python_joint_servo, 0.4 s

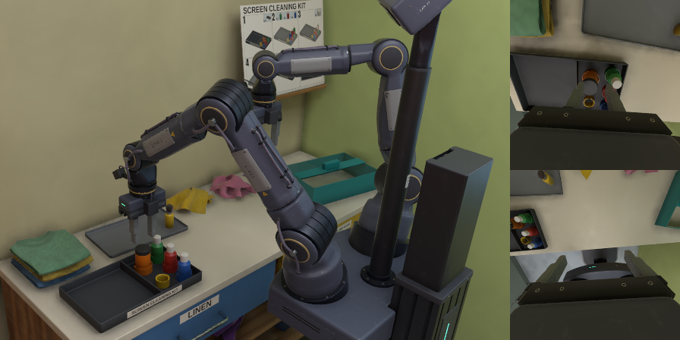R joints -52 27 -10 85 -10 83 45, 376 28 292, 0 0 -100, 0 -100 0, 110. L joints 13 25 -4 97 -22 54 -4, 452 361 104, 0 0 -100, 1 -100 0, 40. Torso joints 502. Base. Camera -549 1070 854, 61 -68 -41, -72 -69 7
right.servo_j([-0.902, 0.473, -0.174, 1.476, -0.179, 1.440, 0.782])
right.gripper.move(0.110)
left.servo_j([0.230, 0.432, -0.075, 1.691, -0.379, 0.947, -0.076])
left.gripper.move(0.040)
torso.move(0.502)
base.move(0.000, 0.000, 0.000)

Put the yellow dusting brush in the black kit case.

left.servo_j([0.100, 0.522, -0.052, 1.588, -0.383, 1.014, 0.064])
